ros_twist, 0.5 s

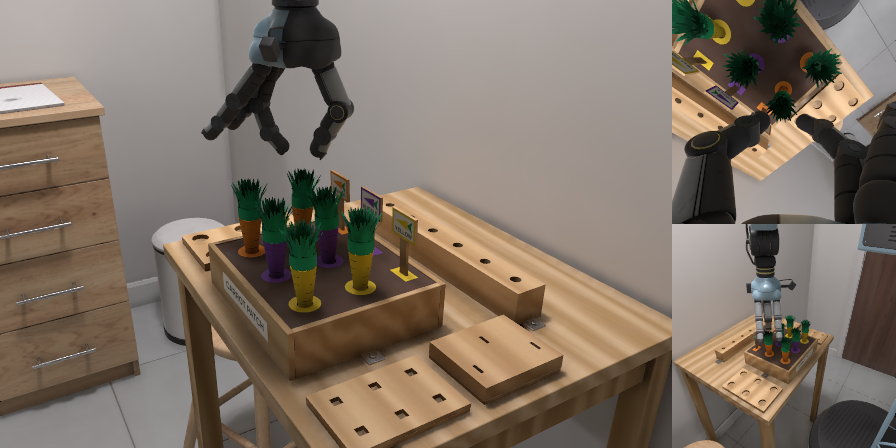R 426 313 215, 0 0 -100, -79 61 0, 32, tips 0 -30 176, 30 121 160, 0 26 178, -30 119 162. Camera 217 -503 472, 28 87 -42, 95 -31 0

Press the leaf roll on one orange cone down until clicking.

twist: {linear: {x: 0.001, y: -0.002, z: -0.016}, angular: {x: 0.00, y: 0.00, z: 0.00}}
gripper: {position: 0.018}
thumb: {thumb_x: 0.000, thumb_y: 0.012, thumb_z: 0.002}
index: {index_x: 0.000, index_y: 0.001, index_z: -0.001}
middle: {middle_x: 0.000, middle_y: -0.006, middle_z: 0.005}
ring: {ring_x: 0.000, ring_y: 0.000, ring_z: 0.000}
